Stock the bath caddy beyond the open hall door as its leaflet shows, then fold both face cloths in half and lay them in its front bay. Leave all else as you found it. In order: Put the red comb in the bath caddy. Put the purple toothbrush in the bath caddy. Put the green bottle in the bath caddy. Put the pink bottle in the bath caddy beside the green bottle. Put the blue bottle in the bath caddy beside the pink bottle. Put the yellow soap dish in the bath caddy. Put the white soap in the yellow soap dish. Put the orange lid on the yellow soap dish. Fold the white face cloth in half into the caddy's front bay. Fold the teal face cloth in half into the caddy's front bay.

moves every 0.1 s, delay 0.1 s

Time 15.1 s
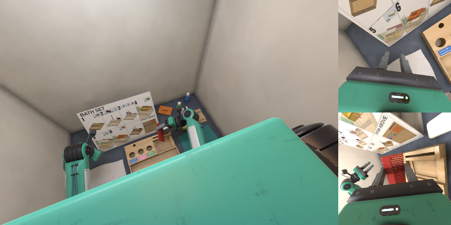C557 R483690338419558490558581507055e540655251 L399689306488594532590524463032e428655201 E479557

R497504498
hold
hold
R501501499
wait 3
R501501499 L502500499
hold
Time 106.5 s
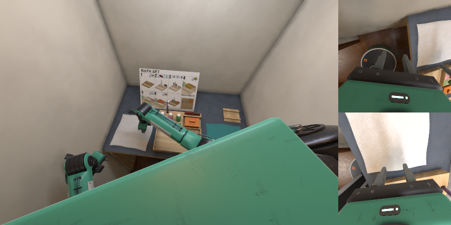C557 R458705351486599503519499598048e540648293 L411690290494598518555488583048e438654194 E479557

L508513529498526504500e492504524
L510515532498530504500e492504527
L511515535498534504500e491503531
L511515537497536505500e490502534
L510514539497538507500e488501536
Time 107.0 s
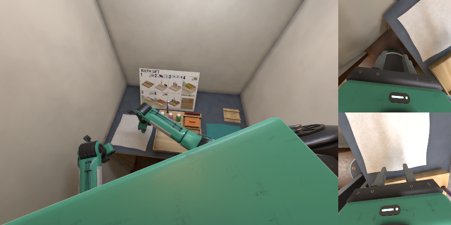C557 R458705351486599503519499598048e540648293 L415697306497599517590495543048e434656209 E479557

L510513540497540507500e488500537
L509512540497542507500e488498538
L508511540496543508500e488496539
L507510539496543509500e488494539
L504509537495543509500e488492539
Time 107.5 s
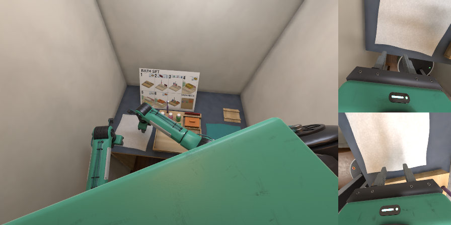C557 R458705350486599503519499598048e540648293 L420703326495599513595509471048e428654230 E479557

L501507535495543509500e488490538
L499506533494541509500e488489536
L497504531494539509500e489488534
L494502528494536509500e490488532
L492501526494534509500e491487529
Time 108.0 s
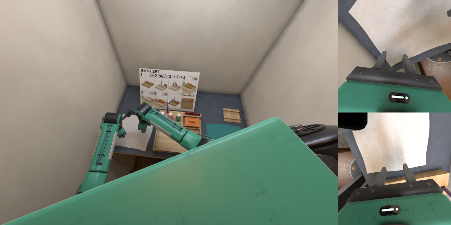C557 R458705350486599503519499598048e540648293 L419707343487599509548514413048e422648249 E479557

L491500523493531508500e491487527
L491499520493528508500e492487525
L491498517494524507500e494489520
L491498514495520506500e495490517
R501501500 L492498511496516505500e495492514
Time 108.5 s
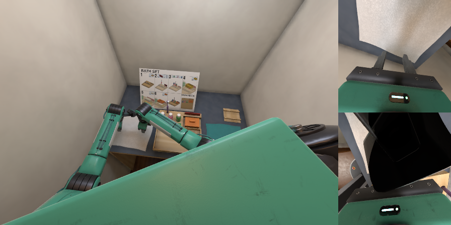C557 R458705350486599503519500598048e540648293 L414706354477597506497505400048e418642261 E479557

L494498509496512504500e496493510
L496498506497508502500e498495507
L499499503499504501500
L500500501
hold
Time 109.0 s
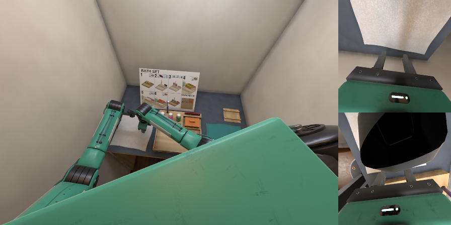C557 R458705350486599503519500598048e540648293 L411706358473596505481500402048e417640264 E479557

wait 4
L501500499
hold
hold
hold
R501504500 L502504499
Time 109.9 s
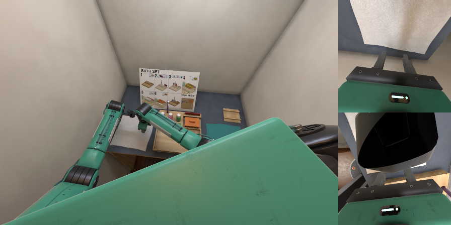C557 R458705350486599503519500598048e540648293 L411706357473596505481500402048e417640264 E479557

R501513499499499500500 L503512497500499500500
R501522498499498500500 L504521496500498500500
R501525498 L504525496500498500500
R501524498 L503524497
R501521499 L501521498500499500500
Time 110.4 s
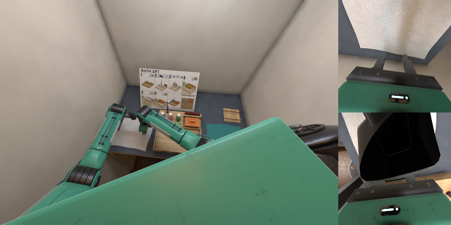C557 R458714350487599502517501599048e538648293 L412714356473596505484500401048e420640264 E479557

R501516499500499500500 L500516500
R500510500 L500510500
R500506500 L501505500
R500503500 L500503500
R501503500 L500503500
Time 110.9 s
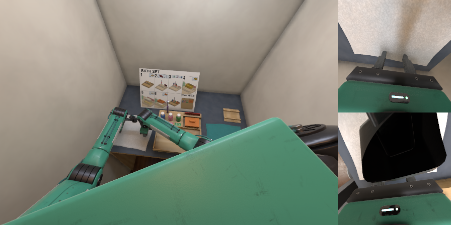C557 R458720349487599502516501599048e537648293 L412720356473596504484500401048e421639266 E479557

R501503500 L500503500
R501503500 L501504500
R500503500 L500503500
R500504500 L500503500
R500504500 L500503500
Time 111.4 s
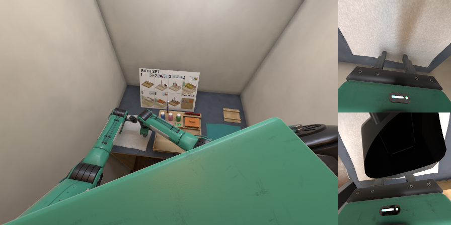C557 R458722349487599502516501599048e537648293 L412722356473596504484500401048e421639266 E479557

R501504500 L500504500
R501504500 L500504500
hold
hold
R500503500500500500496 L500503500500500500496
